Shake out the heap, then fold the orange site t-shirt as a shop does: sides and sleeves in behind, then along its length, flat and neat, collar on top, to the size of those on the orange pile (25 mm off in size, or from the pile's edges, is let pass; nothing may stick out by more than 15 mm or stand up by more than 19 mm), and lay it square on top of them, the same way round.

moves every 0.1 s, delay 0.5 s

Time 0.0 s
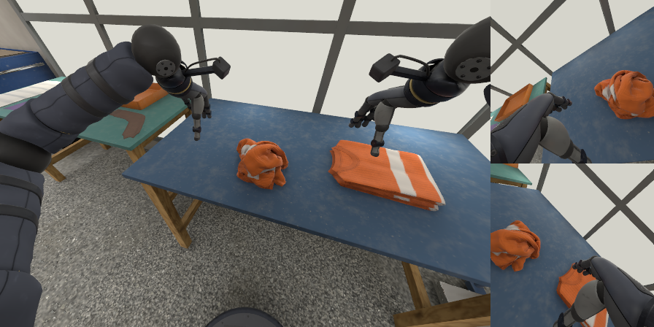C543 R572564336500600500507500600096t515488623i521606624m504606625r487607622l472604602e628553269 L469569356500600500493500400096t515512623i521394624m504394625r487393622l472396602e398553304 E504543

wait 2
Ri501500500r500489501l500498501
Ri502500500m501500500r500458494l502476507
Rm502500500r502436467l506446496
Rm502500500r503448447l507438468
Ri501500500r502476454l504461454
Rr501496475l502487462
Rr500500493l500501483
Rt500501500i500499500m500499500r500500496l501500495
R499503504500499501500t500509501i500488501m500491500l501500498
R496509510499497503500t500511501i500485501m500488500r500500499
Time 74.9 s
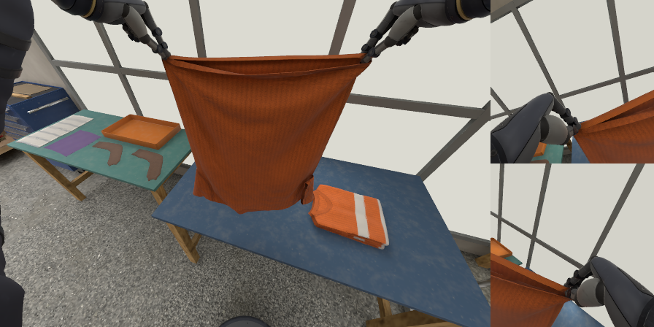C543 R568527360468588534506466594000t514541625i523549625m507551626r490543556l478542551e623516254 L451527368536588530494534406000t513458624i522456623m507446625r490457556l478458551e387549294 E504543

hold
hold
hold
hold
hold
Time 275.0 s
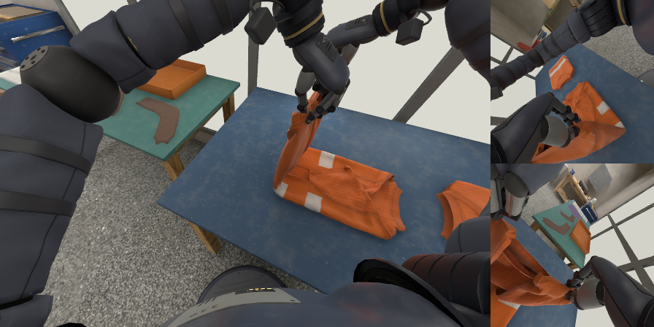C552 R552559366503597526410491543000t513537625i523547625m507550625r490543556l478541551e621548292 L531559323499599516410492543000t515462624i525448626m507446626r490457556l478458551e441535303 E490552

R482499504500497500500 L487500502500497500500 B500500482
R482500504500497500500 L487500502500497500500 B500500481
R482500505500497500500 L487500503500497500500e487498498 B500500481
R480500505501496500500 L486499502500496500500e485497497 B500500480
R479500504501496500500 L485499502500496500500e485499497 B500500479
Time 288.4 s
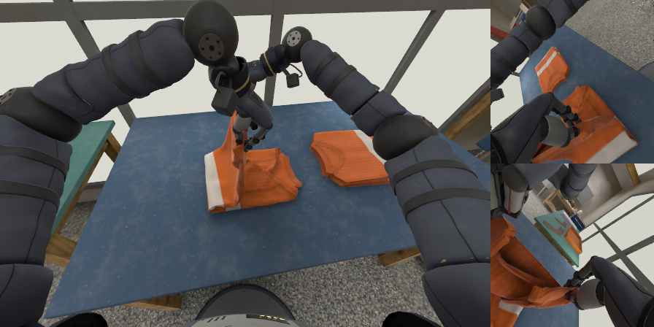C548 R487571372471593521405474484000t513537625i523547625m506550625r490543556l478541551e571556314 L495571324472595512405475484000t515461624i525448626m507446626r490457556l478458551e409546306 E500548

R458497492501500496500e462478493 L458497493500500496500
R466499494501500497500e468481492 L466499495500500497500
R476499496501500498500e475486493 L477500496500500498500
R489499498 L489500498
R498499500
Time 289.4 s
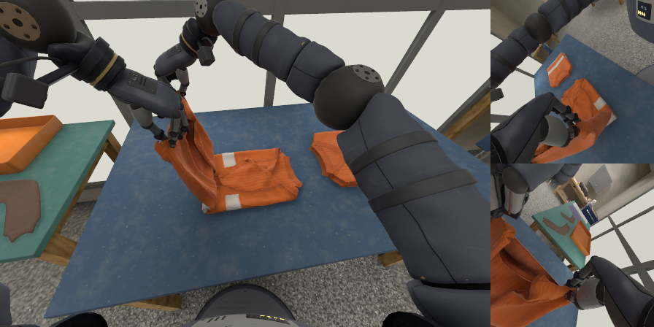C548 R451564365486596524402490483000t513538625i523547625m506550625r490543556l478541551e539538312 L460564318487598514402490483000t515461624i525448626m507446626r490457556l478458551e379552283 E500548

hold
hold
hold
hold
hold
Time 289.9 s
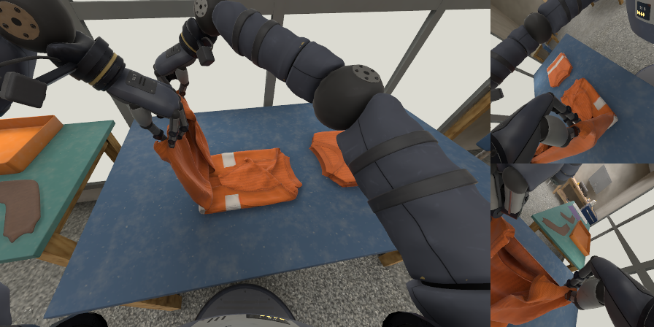C548 R451564365486596524402490483000t513538625i523547625m506550625r490543556l478541551e539538312 L459564318487598514402489483000t515461624i525448626m507446626r490457556l478458551e379552283 E500548

hold
hold
hold
hold
hold
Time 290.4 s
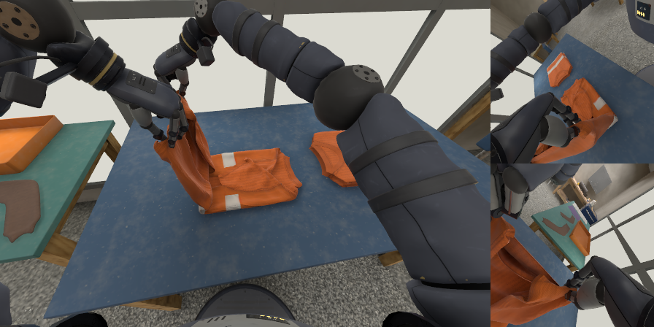C548 R451564365485596524402489483000t513538625i523547625m506550625r490543556l478541551e539538312 L459564318487598514402489483000t515461624i525448626m507446626r490457556l478458551e379552283 E500548

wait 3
R507501501 L507501501
R516503502500500501500 L515504502500500501500
R526506505499500503500e531505505 L526506504501500503500
R532508506499500504500e536505505 L533508506501500504500
R535509506499500504500 L535508506500500504500
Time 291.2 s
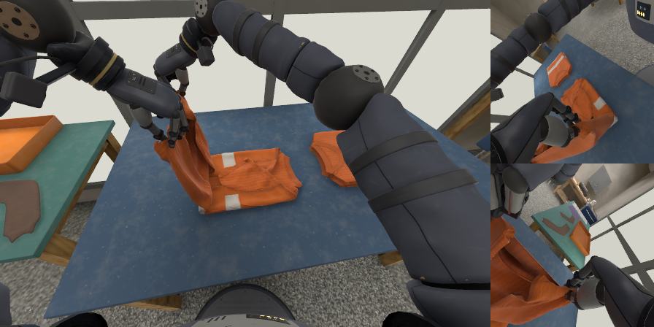C548 R451564365485596524402489483000t513538625i523547625m506550625r490543556l478541551e539538312 L459564318487598514402489483000t515461624i525448626m507446626r490457556l478458551e379552283 E500548

R534509505499500504500 L534508505500500504500
R533509505499500504500 L533509505500500504500
R533510505499500504500 L533510505500500504500
R534510506499500505500 L534510505500500504500
R534511506499500505500e532514495 L534511505499500505500
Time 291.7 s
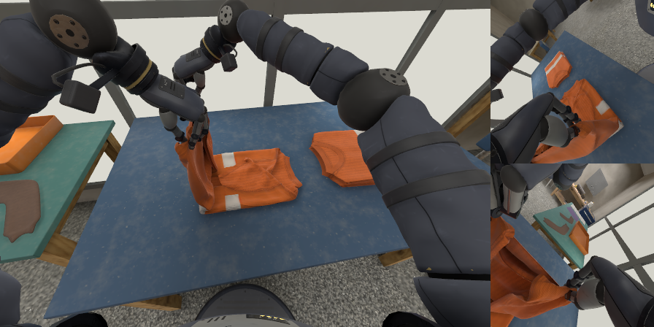C548 R464567368481595523403484483000t513538625i523547625m506550625r490543556l478541551e555541314 L473567320482597514403484483000t515461624i525448626m507446626r490457556l478458551e389550293 E500548

R533513506499500505500 L532513505499500505500
R531515505499500505500 L531515505500500505500
R529518504499500505500 L530518505500500505500
R529519505499500505500 L529519505499500505500
R529521505499500505500 L528520505499500505500
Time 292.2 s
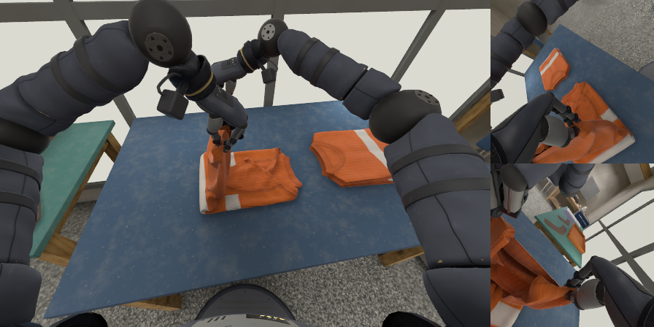C548 R484574371472593522405475484000t513538625i523547625m506550625r490543556l478541551e573550313 L492574323472595513405475484000t515461624i525448626m507446626r490457556l478458551e406548305 E500548

R527522505499500505500e518517492 L527522504500500505500
R525524504499500506500 L526524504500500505500e531504506
R524525504499500506500 L524525504499500505500e529502504
R523527503498500506500 L523526503499500505500e528504503
R522528504499500506500 L521528503499500506500e530510503
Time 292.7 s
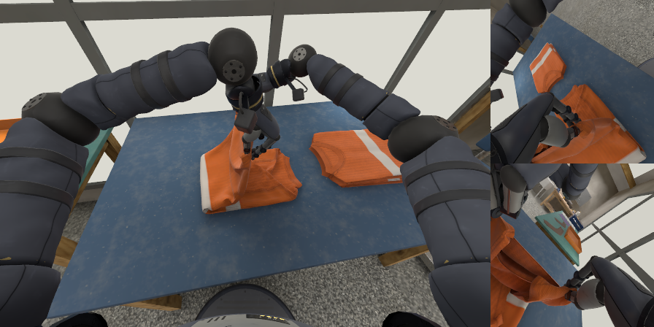C548 R498583374464591520407466484000t513538625i523547625m506550625r490543556l478541551e585561310 L506583326464593511407466484000t515461624i525448626m506446626r490457556l478458551e425549312 E500548

R519528504499500505500 L519529503499500506500e527511501
R517530502499500505500 L517531502500500505500
R516533502499500505500 L516531502500500504500
R515530503499500505500e498515495 L515530503499500504500
R512533502499500505500 L513533502499500505500
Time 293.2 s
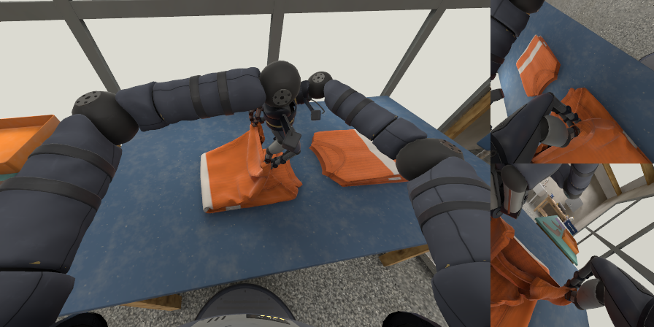C548 R511597376453587518412456485000t513537625i523547625m506550625r490543556l478541551e592572306 L519597328454588509412456484000t515461624i525448626m506446626r490457556l478458551e441552314 E500548

R510532502499500505500 L510532501500501505500
R507527501499500504500 L508527501500501504500
R504518501500500503500 L505518501500500503500
R502510500 L502509500
hold
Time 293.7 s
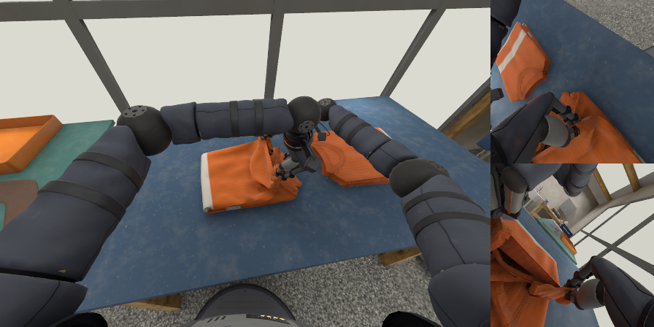C548 R519613377445582517416447486000t513537625i523547625m506549625r490543556l478541551e592582303 L527613330446584508416447485000t515461624i525449626m506447626r490457556l478458551e454558314 E500548

R500499500500500500500
hold
L500500500
hold
Lt505467484m498518490
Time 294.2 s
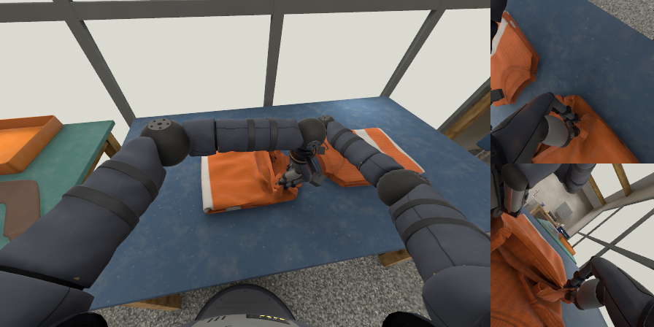C548 R521622378441579516419443486000t513537625i523547625m506549625r490543556l478541551e589588302 L530622330442581508419443486000t515461624i525449626m506447626r490457556l478458551e460562313 E500548

Rt505527488i497492496m499492494r500499502l500500501 Lt503476489i496511495m499511493r500501502l500501501
Rt503507496i500507501m500505498r500499504l500499503 Lt501495497i499497499m500498497r500502507l501501503
Rt502492499i501516501m501515500r500498508l500499505 Lt500508500i499491499m499489499r500502506l501502507
Rt502489500i501516500m501515501l500499504 Lt500511500i499485500m499489499l501501505
Rt502486501i500515499m501513502 Lt500513501i499487499m499490500r500500502
Rt500494501i500506500m500505501r500500502l500500502 Lt500507501i499493500m500496501r500500502l500500502
Ri500501500m500501500r500500502 Lt500502501i499499500
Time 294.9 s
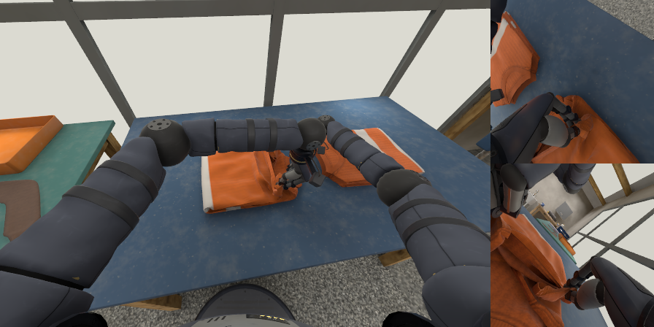C548 R521622378441579516419443486000t513539624i524552626m505553624r490542559l478541553e589588302 L530622330442581508419443486001t515461623i525446626m507444625r490459560l478459553e460562313 E500548

Rt500501500i500498500m500499500 Lt500499500m500501500r500500502l500500502
Rl501500501 Li500501500r500500502
Rm500499500 Lm500501500
Ll501501501
Rl500499501
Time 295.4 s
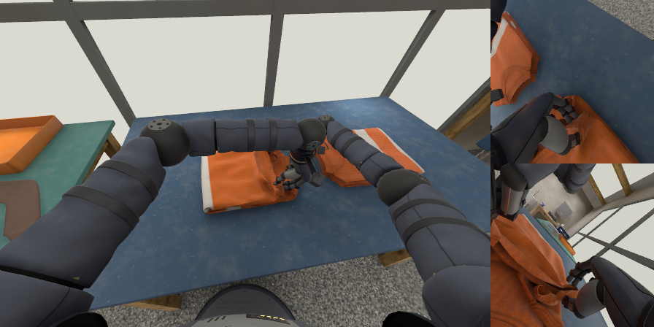C548 R521622378441579516419443486024t515527625i524566625m506567625r490540566l478540557e589588302 L530622330442581508419443486024t515473625i523434625m506434626r490459564l478460558e460562313 E500548

R501500500 L501500500
R508499501 L509499501499500501500
R517496503l500500501 L518497503
R526487504500500499500 L526488502500500498500
R528478504500500496500 L527478501501500495500
R520472503500500491500e514475502 L517471499501499491500
R509469502500500488500 L504468498501497487500
R505468501499501487500e505484502 L492468497501497485500e466486509
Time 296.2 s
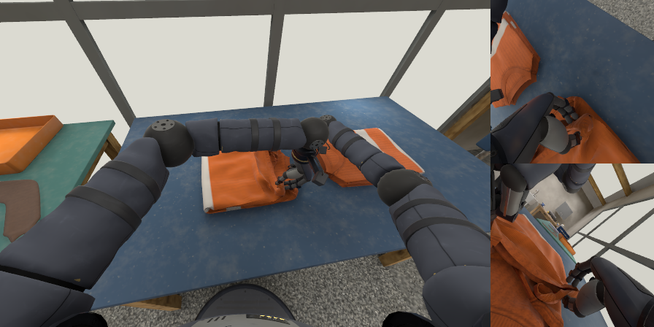C548 R526621378441579516419443486022t515528624i524566625m506566625r490540566l478539559e590587302 L535621331441581507419443486022t515472624i523434625m506435626r490460566l479461560e465562312 E500548

R505470499498501488500e508473502 L484471495500497486500e459485509
R506478496498501490500e510474500 L474478493500497489500
R507485494498502493500e511482497 L464485491501497491500
R505491493498502495500 L459490491501497493500
R505491494499502495500 L458491492500497495500
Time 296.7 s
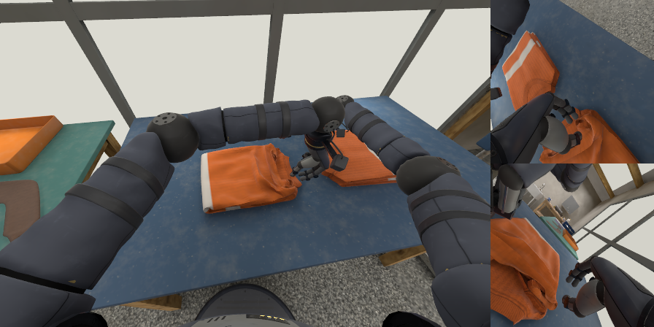C548 R535607380455588516411457487022t515528624i524566625m506566625r490540566l478539560e595577303 L540607330457590507411458483022t515472624i523434625m506435626r490460566l479461560e461557313 E500548

R506492494499502495500 L458492492500498495500
R506491494498501496500 L459492491500498495500
R506491494498501496500 L459492490500498495500
R505492494498501495500 L458492491500498496500
R505492494499502495500 L458493491500498496500e453501481
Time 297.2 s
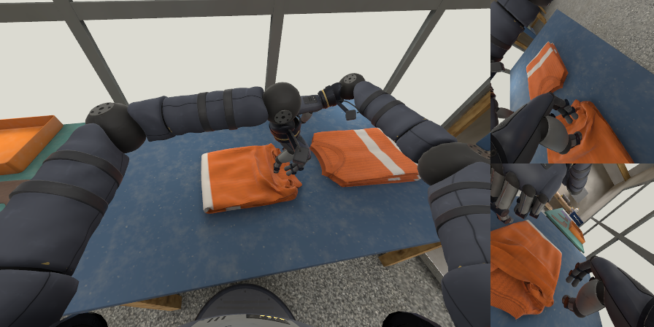C548 R539599377469594515405470491022t515528624i524566625m506566625r490540566l478539560e601567302 L520598325473596507406475477022t515472624i523434625m506435626r490460566l479461560e434555314 E500548

R505492493499502495500 L459492491500498495500e453501477
R506491493498502496500 L459492491500497495500e456502474
R505491494498502496500 L459492491500497495500e457502470
R505493494498501495500 L459492491500498495500
R506492494499501495500 L458492491500498495500
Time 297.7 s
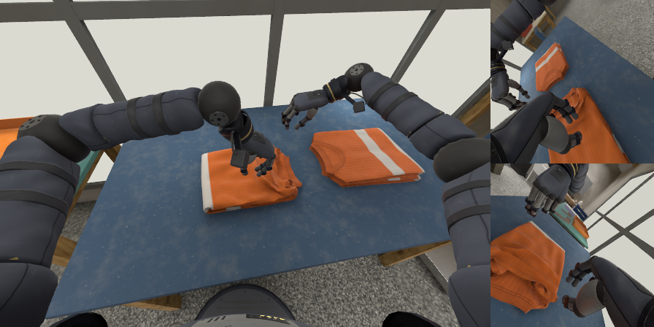C548 R542595374477596513403477494022t515528624i524566625m506566625r490540566l478539560e604563300 L500595321481598507405484473022t515472624i523434625m506435626r490460566l479461560e408557306 E500548

R506492493499502496500 L458493491500498495500
R505491494499502496500 L460492492501498496500
R504493495499501496500 L468494493500498497500
R503496497499501497500 L477496495500499497500
L489498498
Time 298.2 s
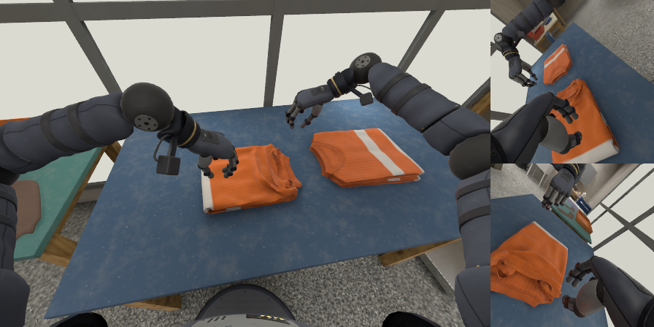C548 R546590370486599510401486498022t515528624i524566625m506566625r490540566l478539560e607559298 L476590315492599507405495468022t515472624i523434625m506435626r490460566l479461560e384559288 E500548

R501500500
R501500500 L500500500
hold
hold
hold
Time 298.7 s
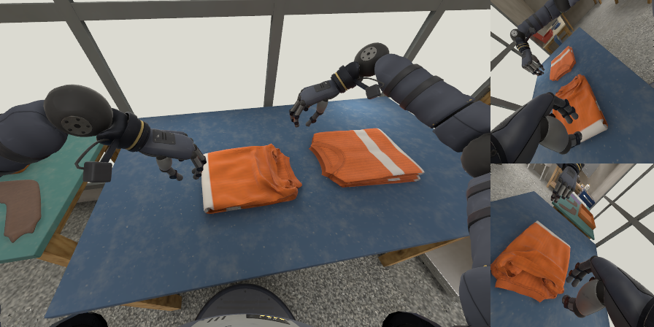C548 R548588368491599509400491501022t515528624i524566625m506566625r490540566l478539560e608556298 L463588313497600508406500467022t515472624i523434625m506435626r490460566l479461560e371560271 E500548

Rt504502500i500504501m500501500
Rt527513497i502524501m500512503r500499505l500500501
Rt546532485i503552492m500545502r498509534l500500516
Rt546549469i502562480m499564493r494551554l493522540
Rt522558457i501553472m498569477r493595533l483564537
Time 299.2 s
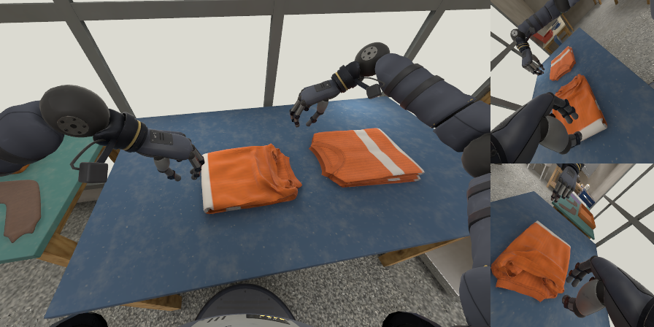C548 R548588368491599509400491501022t515528624i524566625m506566625r490540566l478539560e608556297 L463588313497600508406500467022t515472624i523434625m506435626r490460566l479461560e371560271 E500548

Rt498548461m498543478r494595498l479577513
Rt487530475r498559476l486561488
Rt489513489i500504495m499509491l496528483
Rt494504499r500506494l501510492
R500504498499499500500t498502500l501504496
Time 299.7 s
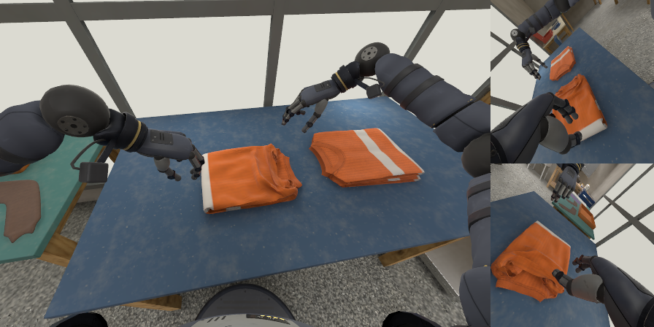C548 R548588368491599509400491501040t569574597i527630610m506629621r485585622l473559600e608556297 L463588313497600508406500467022t515472624i523434625m506435626r490460566l479461560e371560271 E500548

R501511494499498501500
R502520490498497502500t499500501
R503529485498496503500
R503534483497496504500
R503535483497496504500t501499500e509515491
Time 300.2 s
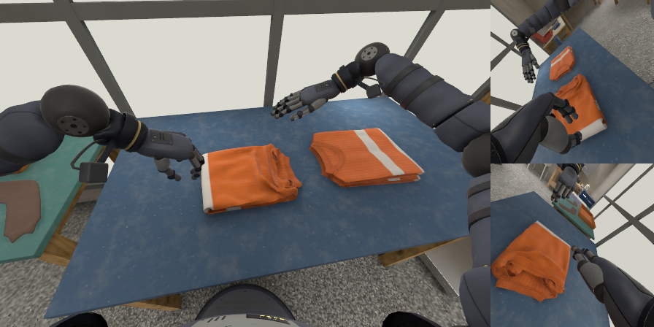C548 R548588368491599509400491500029t556604574i527643597m504653603r482645597l460622586e608556297 L463588313497600508406500467022t515472624i523434625m506435626r490460566l479461560e371560271 E500548

R503535483497495503500
R503535482497495503500t500500499
R502535483497496504500t499500500
R503535483497496504500t499501500
R502536486498496502500
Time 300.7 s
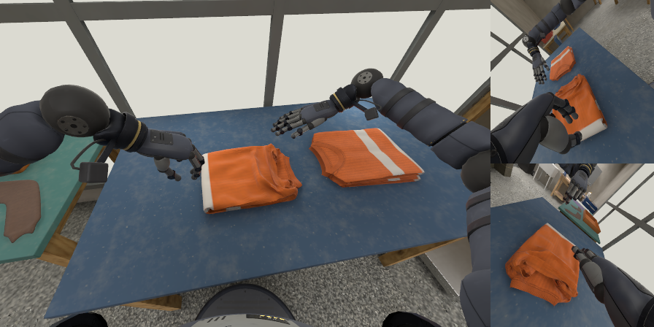C548 R549603360485599504401485494029t556604574i527643597m504653602r482645597l460623585e613564293 L463588313497600508406500467022t515472624i523434625m506435626r490460566l479461560e371560271 E500548

R501538490 L500500500
R499534494e499511497
R499526496t501499500e498507500
R500516498
R500508499t500500501
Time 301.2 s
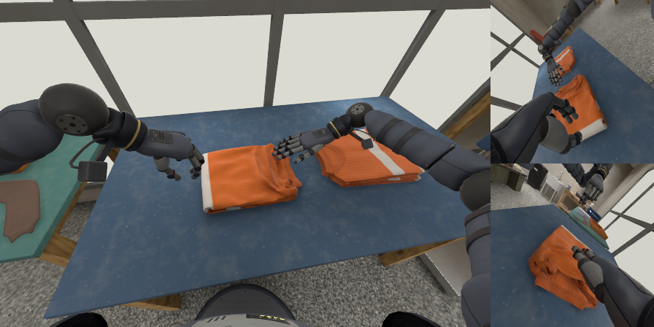C548 R550623351480598497403479486029t556604574i527643597m504653602r482645597l460623585e615574289 L463587313497600508406500467022t515472624i523434625m506435626r490460566l479461560e371559271 E500548

hold
R500499500
hold
hold
hold
